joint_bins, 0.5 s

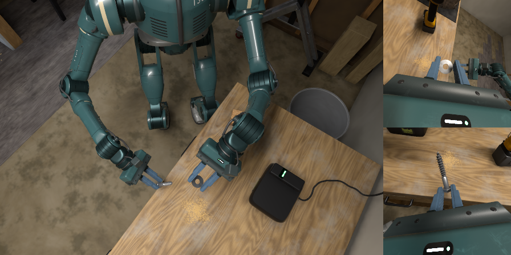R joints 26 36 -29 95 -115 51 -44, 561 -155 60, 54 60 -59, 83 -51 24, 18. L joints 59 5 -31 78 -127 80 3, 615 -25 247, 39 -64 -66, -67 -69 27, 32. Torso joints 288. Camera 739 -71 954, -38 7 -92, 17 99 1

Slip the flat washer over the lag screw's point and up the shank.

120 125 136 136 123 119 149 0 98 118 129 132 122 100 157 66 128
